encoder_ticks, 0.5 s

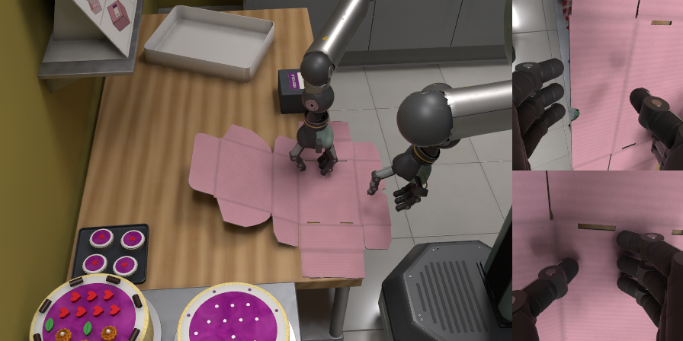R joints 79 14 -104 74 -71 -6 -33, 551 -65 840, 0 0 -100, -100 -6 0, 34, tips 0 -26 145, 23 25 146, 0 25 146, -23 25 146. L joints 89 10 -127 127 -69 -45 21, 386 72 867, 42 -3 -91, 90 -8 42, 59, tips 0 39 145, 23 -37 147, 0 -38 147, -23 -38 147. Torso joints 803. Base. Camera 736 1036 1992, -2 -69 -73, -100 5 -2
2944,2205,868,2886,1238,1979,1668,34,0,-26,145,23,25,146,0,25,146,-23,25,146,3064,2163,602,3488,1264,1535,2292,59,0,39,145,23,-37,147,0,-38,147,-23,-38,147,803,0,0,2048

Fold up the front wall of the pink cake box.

2931,2200,859,2875,1254,1970,1662,42,0,-31,146,23,28,148,0,27,148,-23,27,148,3005,2212,582,3426,1351,1467,2150,65,0,43,145,23,-41,147,0,-41,146,-23,-41,147,804,0,0,2048
